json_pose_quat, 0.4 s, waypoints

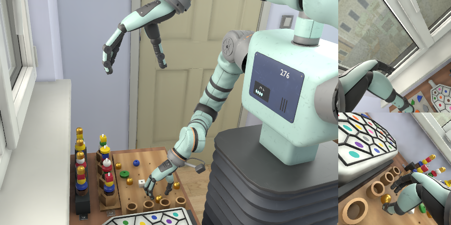R 338 -101 41, 0 0 -100, 100 -3 0, 36, tips 13 16 104, 20 64 105, 5 64 105. L 482 84 530, 0 0 -100, -100 0 0, 81, tips 13 10 103, 18 -89 104, 3 -90 105. Base. Camera 637 590 705, -36 -82 -45, -93 37 8
{"right": {"position": [0.338, -0.101, 0.041], "rotation": [0.001, -0.716, -0.698, 0.002], "gripper": 0.036, "thumb": [0.013, 0.016, 0.104], "index": [0.020, 0.064, 0.105], "middle": [0.005, 0.064, 0.105]}, "left": {"position": [0.482, 0.084, 0.530], "rotation": [0.000, -0.707, 0.707, 0.000], "gripper": 0.081, "thumb": [0.013, 0.010, 0.103], "index": [0.018, -0.089, 0.104], "middle": [0.003, -0.090, 0.105]}, "base": [0.000, 0.000, 0.000]}

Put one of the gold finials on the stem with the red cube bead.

{"right": {"position": [0.339, -0.101, 0.023], "gripper": 0.032, "thumb": [0.013, 0.019, 0.104], "index": [0.020, 0.062, 0.105], "middle": [0.005, 0.062, 0.105]}, "left": {"rotation": [0.001, -0.707, 0.707, 0.000]}}
